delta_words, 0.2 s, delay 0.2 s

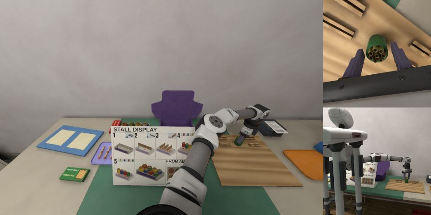R 510 570 447, -1 100 0, 72 0 70, 55. Base. Camera 1481, 0 58 81, 100 0 0

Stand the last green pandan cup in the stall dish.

R right 0 close 19 B500500500
